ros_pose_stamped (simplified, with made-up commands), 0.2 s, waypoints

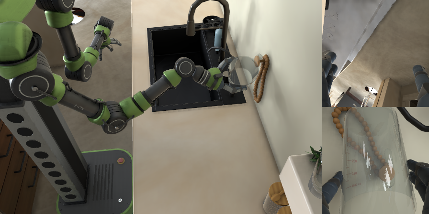R 779 -14 1100, 93 30 -19, -18 86 48, 105, tips 0 -61 145, 12 59 146, -12 63 147. L 168 582 809, 14 41 -90, -81 -48 -34, 126, tips 0 75 145, 12 -74 147, -12 -74 147. Camera 461 -887 1979, -1 64 -77, 100 -7 -7
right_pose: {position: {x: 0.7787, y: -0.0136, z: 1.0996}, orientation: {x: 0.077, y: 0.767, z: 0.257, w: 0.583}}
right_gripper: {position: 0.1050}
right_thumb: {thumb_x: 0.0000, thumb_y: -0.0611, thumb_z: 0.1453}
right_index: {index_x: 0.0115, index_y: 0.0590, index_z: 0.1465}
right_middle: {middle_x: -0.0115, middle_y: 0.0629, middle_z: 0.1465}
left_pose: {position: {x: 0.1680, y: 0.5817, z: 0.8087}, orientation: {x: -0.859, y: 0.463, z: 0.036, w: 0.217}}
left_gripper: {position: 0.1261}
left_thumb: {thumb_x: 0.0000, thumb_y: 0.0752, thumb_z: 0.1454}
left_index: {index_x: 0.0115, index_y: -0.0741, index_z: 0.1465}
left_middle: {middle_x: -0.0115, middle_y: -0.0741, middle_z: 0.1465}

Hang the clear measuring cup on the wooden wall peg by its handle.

right_pose: {position: {x: 0.7790, y: -0.0148, z: 1.1010}, orientation: {x: 0.077, y: 0.766, z: 0.257, w: 0.584}}
right_gripper: {position: 0.0902}
right_thumb: {thumb_x: 0.0000, thumb_y: -0.0428, thumb_z: 0.1471}
right_index: {index_x: 0.0115, index_y: 0.0438, index_z: 0.1482}
right_middle: {middle_x: -0.0115, middle_y: 0.0462, middle_z: 0.1486}
left_pose: {position: {x: 0.1678, y: 0.5816, z: 0.8088}, orientation: {x: -0.859, y: 0.463, z: 0.036, w: 0.217}}
